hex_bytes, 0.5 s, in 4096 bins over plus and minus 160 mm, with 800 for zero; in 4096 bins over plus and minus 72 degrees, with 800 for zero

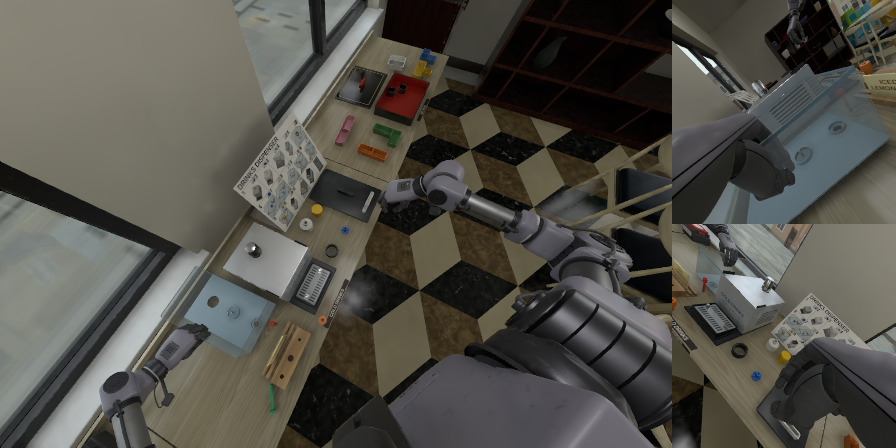R 190 694 352, 0 100 0, -98 0 19, 16, tips 15 31 125, 22 62 125, 5 62 125, -11 40 66, -27 37 59. L -444 852 -50, 14 95 27, -47 31 -83, 0, tips 14 -39 124, 21 -51 124, 5 -51 124, -11 -49 122, -29 -53 109. Base. Camera 942, 0 92 39, 100 0 0

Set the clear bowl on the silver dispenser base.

800800800800800800D458008008008008008008008008008008008008008008007EE68539C800800800FFF8108047F58008008008008008008008008007F47F27FB800800800
